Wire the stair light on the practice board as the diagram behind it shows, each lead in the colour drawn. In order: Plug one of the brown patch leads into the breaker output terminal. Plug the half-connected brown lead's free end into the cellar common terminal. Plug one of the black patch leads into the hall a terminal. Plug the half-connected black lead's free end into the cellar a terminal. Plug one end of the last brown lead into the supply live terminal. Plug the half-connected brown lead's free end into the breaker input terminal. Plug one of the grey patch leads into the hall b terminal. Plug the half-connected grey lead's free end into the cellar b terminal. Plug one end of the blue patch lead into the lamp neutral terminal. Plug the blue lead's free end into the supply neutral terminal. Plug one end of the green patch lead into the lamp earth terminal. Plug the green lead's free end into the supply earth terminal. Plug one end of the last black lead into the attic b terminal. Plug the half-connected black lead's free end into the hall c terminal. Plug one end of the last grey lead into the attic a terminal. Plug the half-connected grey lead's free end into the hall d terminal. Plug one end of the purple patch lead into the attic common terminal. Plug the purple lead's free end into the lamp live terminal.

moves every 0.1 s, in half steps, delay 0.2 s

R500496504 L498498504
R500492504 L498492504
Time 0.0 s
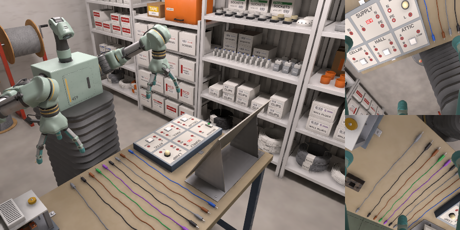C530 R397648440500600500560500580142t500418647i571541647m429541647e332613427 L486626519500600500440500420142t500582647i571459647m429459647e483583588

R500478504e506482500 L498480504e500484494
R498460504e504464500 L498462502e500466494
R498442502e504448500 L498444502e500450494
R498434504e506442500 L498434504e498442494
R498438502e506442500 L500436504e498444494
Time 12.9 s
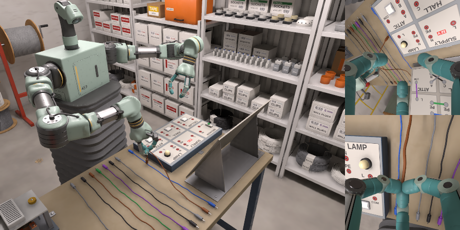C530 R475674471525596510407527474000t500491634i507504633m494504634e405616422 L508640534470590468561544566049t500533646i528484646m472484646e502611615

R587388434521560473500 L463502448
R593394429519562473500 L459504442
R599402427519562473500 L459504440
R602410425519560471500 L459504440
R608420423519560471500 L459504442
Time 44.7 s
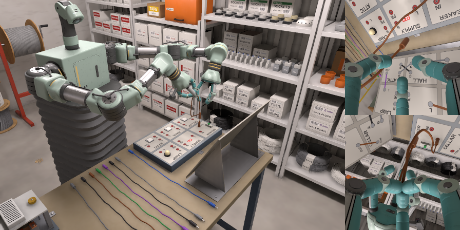C530 R526636524558577527458500591000t500491634i507504633m494504634e443616462 L540649532473590466555543571032t500523647i522487647m480488647e504608600

L475560485504500498500t500495498i493504497m507504497
L479546489t500489495i486508493m514508493
L486524493502500498500t500502501i502499501m497498501
Lm492495504
Lt500508504i509495505m490494505
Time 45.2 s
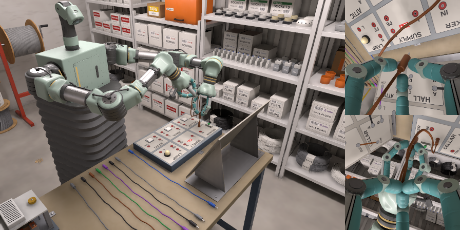C530 R526636524558577527458500591000t500491634i507504633m494504634e443616463 L535664529475592470556540573012t500515644i512493643m489494643e504618600

Lt500503501i504498502m496498502
hold
hold
hold
hold
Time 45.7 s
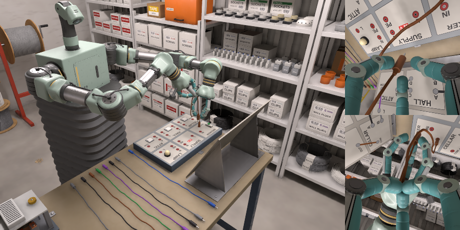C530 R526636524558577527458500591000t500491634i507504633m494504634e443616463 L535666529475592470556539573028t500522647i519489647m481489647e504619600

hold
hold
hold
hold
hold
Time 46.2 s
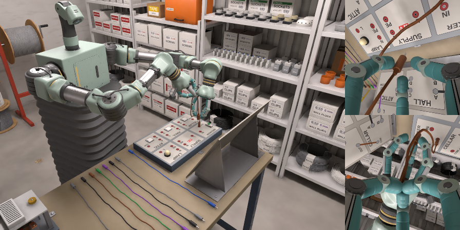C530 R526636524558577527458500591000t500491634i507504633m494504634e443616463 L535666529475592470556539573028t500522646i519489647m481489647e504619600

L488500495t500495500i495503500m505503500
L481504489
L481504489t500495500i495503499m505503499
Lt500495500i495503499m506503499
Lt500496500i495503500m505503500
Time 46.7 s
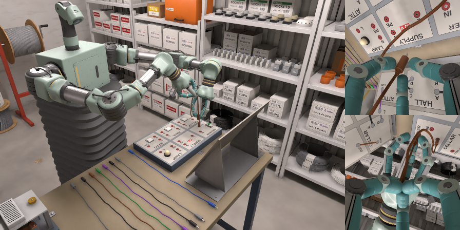C530 R526636524558577527458500591000t500491634i507504633m494504634e443616463 L533666528475592470556539573021t500518646i516491647m484491647e504619601

Lt500495500
Lt500499500i499500500m501500500
Lt500493496i490505494m510506494
Lt500486492i481511487m519511487
Lt500481488i476514481m525514481
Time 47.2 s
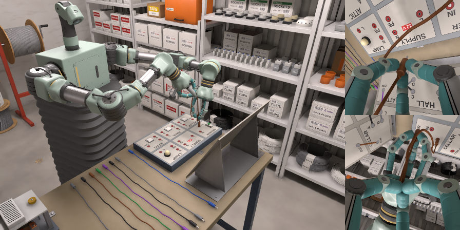C530 R526636524558577527458500591000t500491634i507504633m494504634e443616463 L532667527475592470556539573011t500513647i512493647m488493648e504620600

Lt500482489i477513482m524513482
Li477513484m523513483
Lt500483490
hold
hold
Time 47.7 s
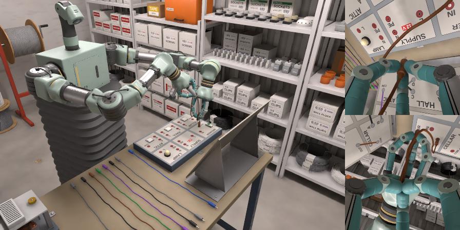C530 R526636524558577527458500591000t500491634i507504633m494504634e443616463 L532667527475592470556539573007t500511645i510494645m490495646e504620600

Rt500505495i494496494m507495493
Rt500495498i504502498m497501497
Rt500483500i515509499m485508498
Rt500480500i519511500m480511499
Rm484509501
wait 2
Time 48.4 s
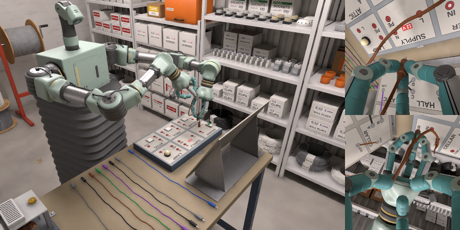C530 R526636524558577527458500591033t500474633i521512632m480512632e443616463 L532667527475592470556539573007t500511645i510494645m490495646e504620600

Rt500499500
R494494498 L494498502
R490488496 L494498504500498500500
R475476489 L495498520502488500500
R457460478502502502500 L494496542504472500500
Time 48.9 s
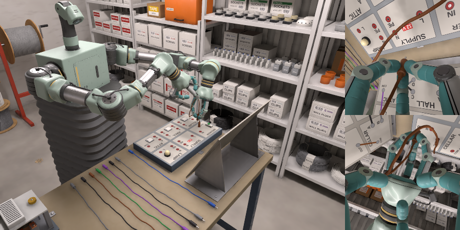C530 R526636524558577527458500591043t500470633i526515632m475515632e443616462 L532667527475592470556539573007t500511645i510494645m490495646e504620601

R436462463504506506500 L492496573506454500500m524512483
R419478446505512512500 L489496599508436500500
R409510432507518520500 L488496617510426500500
R402534421509524524500 L488496623512420499500
R400550415511528527500e443538431 L488498621512418499500
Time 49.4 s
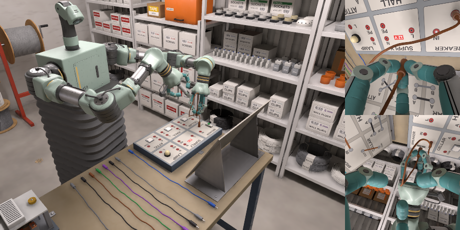C530 R514631516556579526463497593044t500470633i526515632m475515632e439612454 L532667541485593468530535588007t500511645i510494645m490494646e501623615

R398556411509530528500 L488502617512418499500
R398556411509530528500 L489514609512420499500
R398558411507530526500 L491534601512422499500
R398556413505532526500 L492556580510430500500
R400556413505532526500 L493572558508442500500
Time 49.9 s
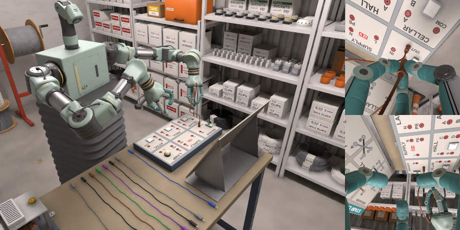C530 R491643497545587521486484598044t500470633i526515632m474515632e425619437 L530669568506596474471527592007t500511645i510494645m490494646e491623641

R400556413505532526500 L494578536506460500500
R400556411503532526500 L497576518
R400556411503534524500 L496562506502492500500
R398558413501534524500 L496546500
R398558415501534524500 L496526500
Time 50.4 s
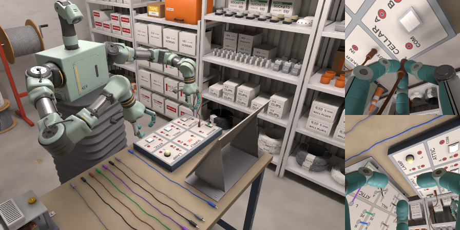C530 R468656477532594515515480597044t500470633i526515632m474515632e405626423 L530685579514597482442523578007t500511645i510494645m490494646e484629650

R398556415499534522500
R402560417499536522500
R408568418497536522500
R416582426497534520500
R425596436495534520500
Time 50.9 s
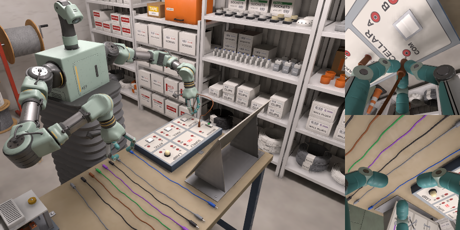C530 R445670457518598508544484589044t500470633i526515632m474515632e380630415 L530690579514597482441523578007t500511645i510494645m490494646e483631650

R433606445495534520500
R440608451493534518500
R450594458493530514500
R462568470494522510500
R477540481496512506500 L498498500
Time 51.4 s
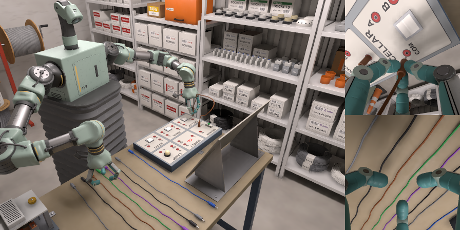C530 R429693443504600502567496574044t500470633i526515632m474515632e363635415 L530690579514597482441523578007t500511645i510494645m490494646e484631649

hold
hold
R498498502500500500500
hold
hold
hold
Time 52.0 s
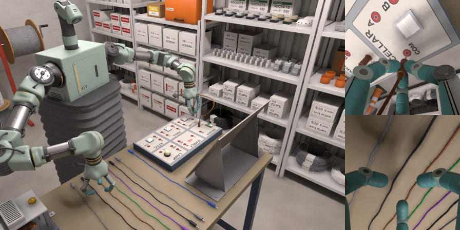C530 R425701440500600500573500568044t500470633i526515632m474515632e359638416 L530690579514597482441523578007t500511645i510494645m490494646e484632649

hold
R500498502 L500496502
hold
R500498502
L498498500i477513483m524511483
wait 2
L498500500
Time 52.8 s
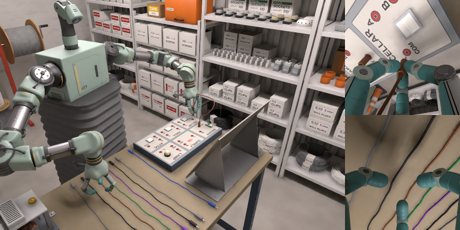C530 R426701440500600500573500568044t500470633i526515632m474515632e360638416 L530690579514597482441523578007t500511645i510494645m490494646e484631649

L498504500
L498508500
L496510500500500498500
L498510500
L498510500
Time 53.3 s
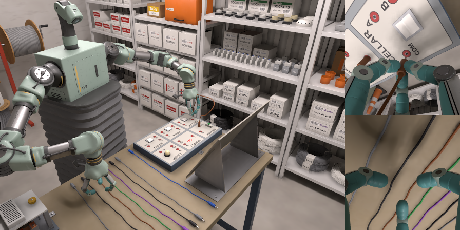C530 R426701440500600500573500568044t500470633i526515632m474515632e360638416 L530692579514597482441522578007t500511645i510494645m490494646e484632649

L498510500
L496510500
L498510500
L498510502
L498514502
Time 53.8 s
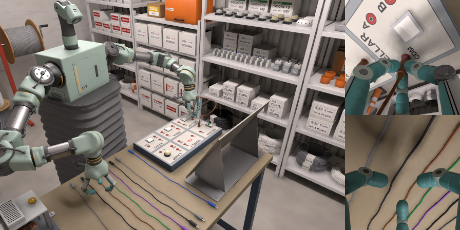C530 R426701440500600500573500568044t500470633i526515632m474515632e360638416 L530695579515597482441523578007t500511645i510494645m491494646e483633649

L496516502
L496518502
L496518502t500484491
L494520502
L494524502
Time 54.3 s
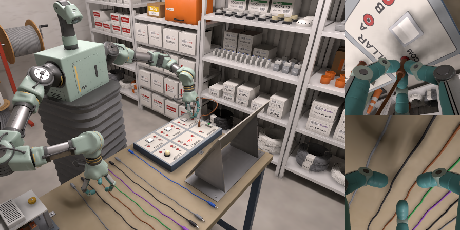C530 R426701440500600500573500568044t500470633i526515632m474515632e360639416 L530696579515597482441524577007t500511645i510494645m491494645e483634649

L494526502
L494530502t500484491m522514484
L494524502
hold
hold
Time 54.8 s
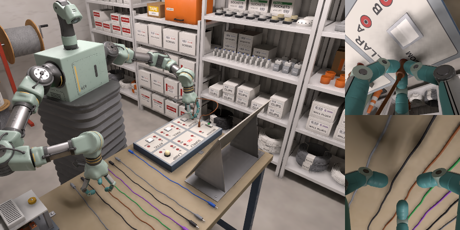C530 R426701440500600500573500568044t500470633i526515632m474515632e360639416 L530698579516597482441524577007t500510645i510494645m491493645e482635649

hold
R502518500t500506500i497498500m504498500 L494518502t500488494i482511489m517511489
R502540500i496498500 L494512502t500496498i494504497m506504497
R502558498500498500500t500505500m504498500 L494498504t500501500i501500500m500499500
R502558498t500503500i496498500m504498500 L494482504t500502500i502499500m499499500
R500544498t500503500i496498500m504498500 L492458508t500504500i502499499m498499499
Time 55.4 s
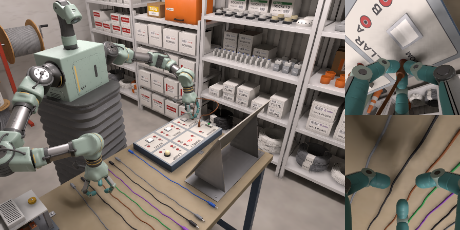C530 R426704440500600500573500568037t500474633i524514632m477513633e360640416 L530698579516597482441524577008t500510644i510493645m490493646e482635649

R496528500i496498500m504498500 L491436510t500505500i503499499m498499499
R494512500t500503500i496498500m504497500 L487412513t500507501i505497500m494497500
Rt500503500i496498500m504497500 L487396515t500506501i505498501m494498501
Rt500503500i496498500m504498500 L487380515t500505501
Rt500503500i496498500m504498500 L489372515t500503501i502499501
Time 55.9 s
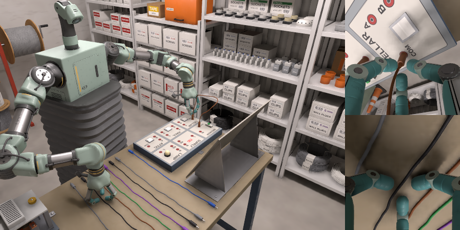C530 R426713439500600500572500569026t500479632i518511632m483510632e359645418 L528689581515597482441523578018t500517645i515491645m486491645e482630652

Rt500503500i496498500m504498500 L489368511
R500500500t500504500i496498500m504498500 L490366508
Ri497498501m504498501 L492368504m499500501
Rt500504501i497498501m504498501 L494376502
Rt500504501i496498501m504498501 L496404500
